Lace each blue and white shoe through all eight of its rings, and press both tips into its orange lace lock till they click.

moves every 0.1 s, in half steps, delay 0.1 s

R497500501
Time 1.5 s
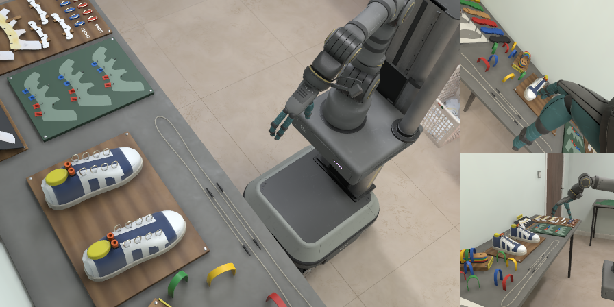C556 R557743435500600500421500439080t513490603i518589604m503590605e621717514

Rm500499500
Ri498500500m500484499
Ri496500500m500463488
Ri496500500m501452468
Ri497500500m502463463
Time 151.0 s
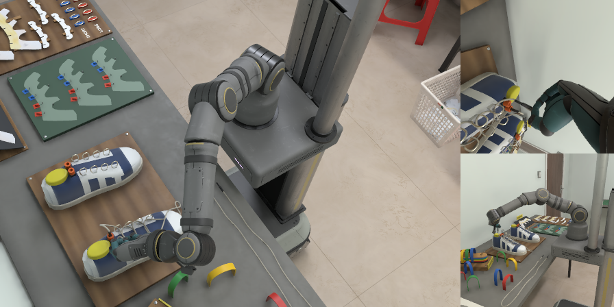C556 R463776375463563569411498454000t514534591i516541591m506538553e509723432

R467522529535482519500t504520485i505483485
R482512516517490510500t503516489i504486489m500501498
Rt502512493i502489493
Rm500500499
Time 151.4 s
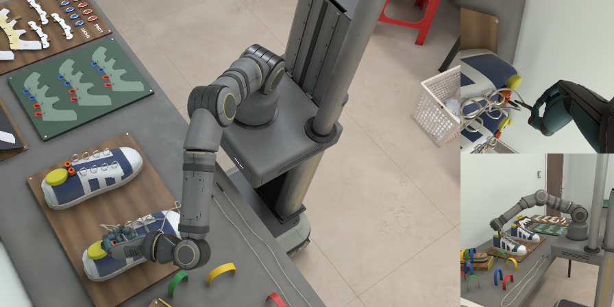C556 R456778380448538577417500444000t514533591i516541591m506538552e509725431

Rm500500501
R499498502i502489492
Rt502513492m500500501
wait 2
R497508501493508523500
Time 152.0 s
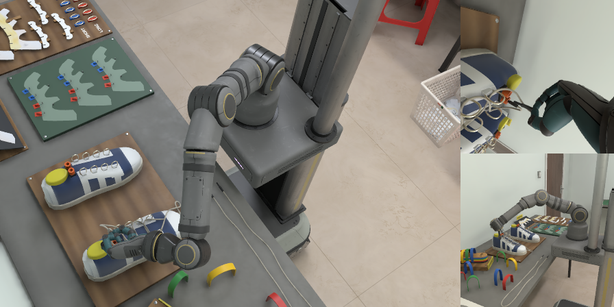C556 R457778380448538577417500444000t514533591i516542592m506538552e509725431

R497514501489516543500
R498520499489514541500
R498518499495508524500
R499516502500502504500
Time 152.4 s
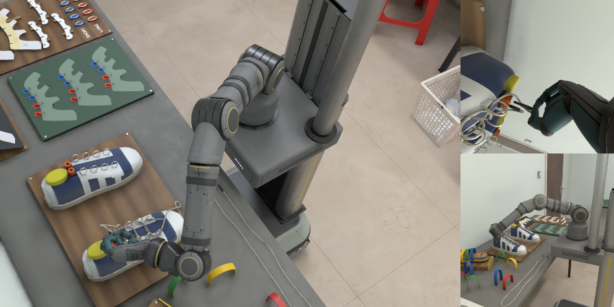C556 R456781380447531579415481450000t514533591i516542592m506538552e511731427

R499514502506496492500
R497508501521488470500
R496506500533480449500
R496508500533480449500t503515490i503487490
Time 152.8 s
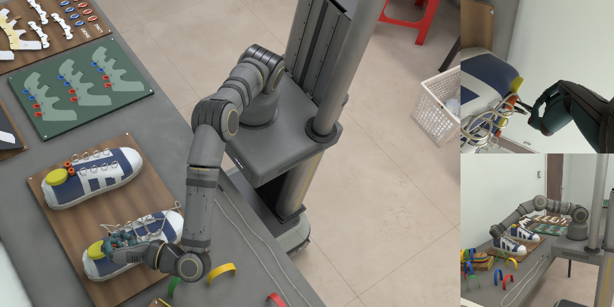C556 R456782380447531579416486448000t514533591i516542592m506538552e511732427

R496512500523486465500t502514491i502488491
R498518499t502515491
R500522500503498493500t502515490i503487490m500499501
R500524500t503516490
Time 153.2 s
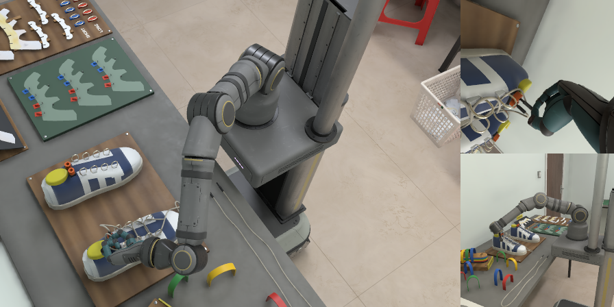C556 R455784380446530579421514441000t514533591i516542592m506538552e509729429

R501526503t503516489i503486489m500499502
Rt503517489
R499518502i504485488
Rt503518488
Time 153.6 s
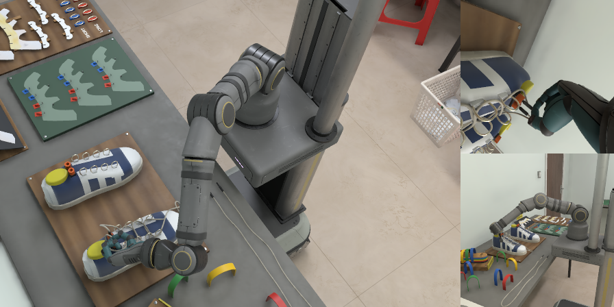C556 R456785380447531579421514441000t514533591i516541591m506537554e509730429

Ri504484487
Rt503519487
Ri504484486
R499508502t503520486i504483486
R499500502
R499498502t503514490i503489490m500500502
Rt501502496i500501497
Rt500494499i499510500m500500505
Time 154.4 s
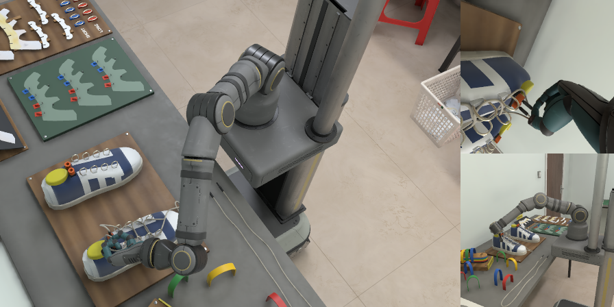C556 R456785380447531579421515441000t514534591i516542591m506537555e508729429

Rt500493500i498510501
Rt501492501i499510502m500500502
Rt500496501i499504501m500500502
Rt500499500i500501500m500500503
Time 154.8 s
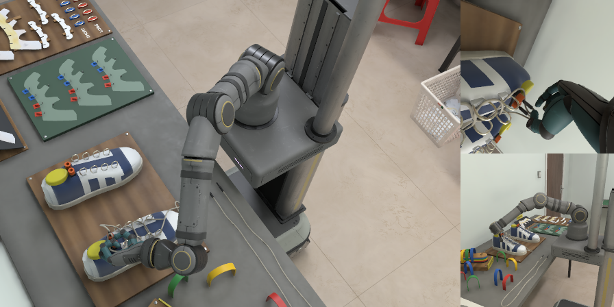C556 R456785380447531579421515441002t514528590i515550591m506537559e509729429

R500498500
R506496492
R514492480
R529484467493500497500
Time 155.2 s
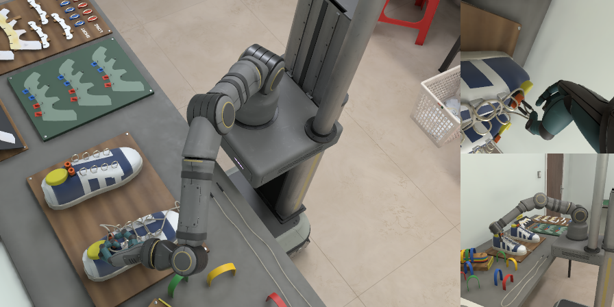C556 R456784379447531579421515441006t514526590i515553592m506537562e509729429

R541478460481504493500
R562466463455508488500
R574456473430514480500e493434534
R578446503417514470500
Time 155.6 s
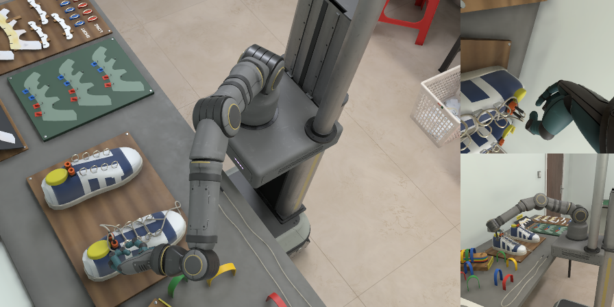C556 R464781372451545574420510441006t514526590i515553592m506537562e512730427

R574442535415510460500
R579440566418506453500
R586442585420502449500
R584450586431502454500
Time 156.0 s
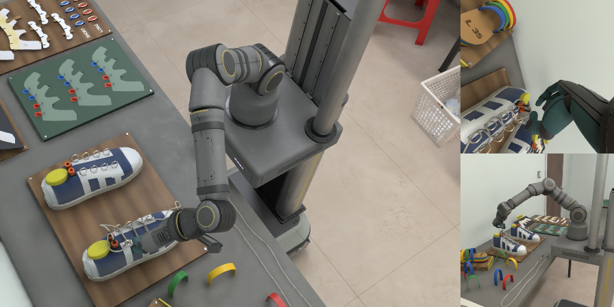C556 R479773377470585543418500443006t514526590i515553592m506537562e507709444

R571462575445502461500
R546480548467502476500
hold
hold
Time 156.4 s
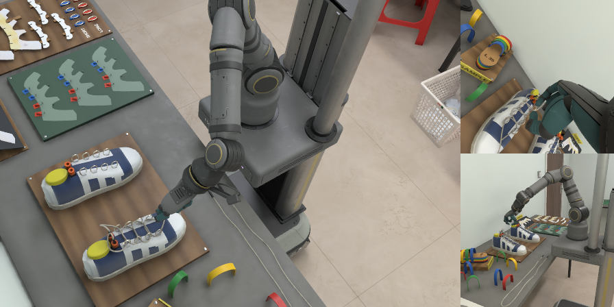C556 R490767387488598516417499444006t514526590i515553592m506537562e516690469

hold
hold
R498498504
hold
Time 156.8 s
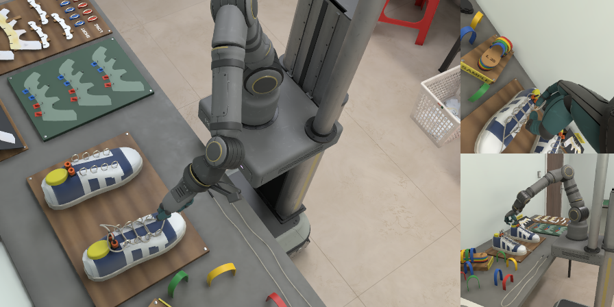C556 R491767388490598514417500444006t514526590i515553592m506537562e518690470

hold
hold
B500499500
B500493500
R497500501 B500481500
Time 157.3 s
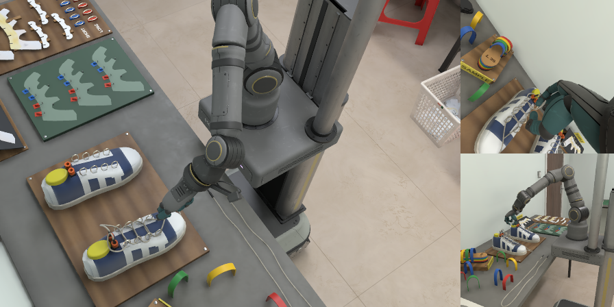C556 R491767388490598515417500444006t514526590i515553592m506537562e518689471

B501466501
B501453501
B501443501
B501437501
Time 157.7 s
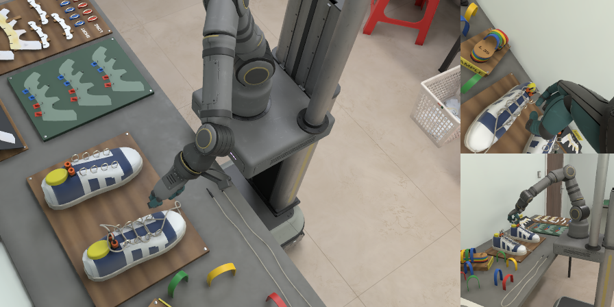C556 R484767397490598515417500444006t514526590i515553592m506537562e511689480

B501434502
B501435502
B501439501
B501447501
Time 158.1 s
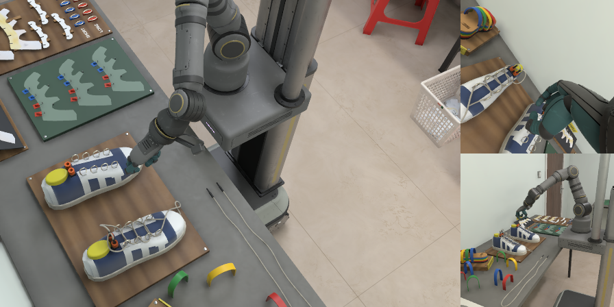C556 R469767419490598515418500443006t514526590i515553592m506537562e496690501

B501458501
B500472501
B500486500
hold
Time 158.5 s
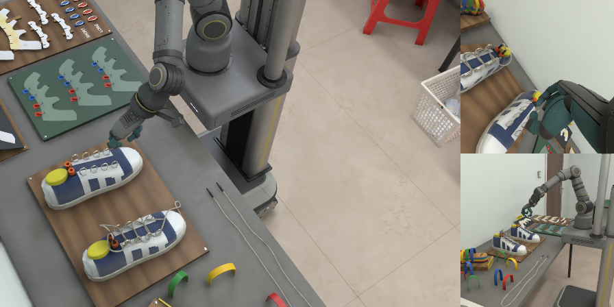C556 R459767434490598514418500443006t514526590i515553592m506537562e486690516

hold
hold
hold
hold
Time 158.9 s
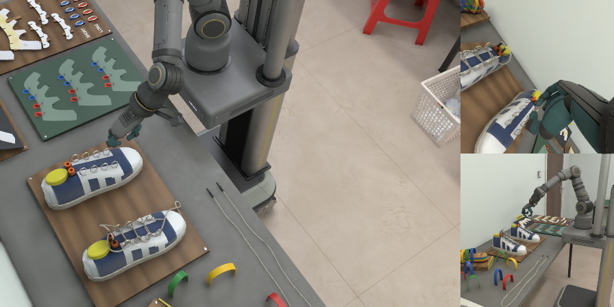C556 R459767434490598515418500443006t514526590i515553592m506537562e485690517

hold
R511508501497522501500
R524516500493546501500
R538524498490572502500
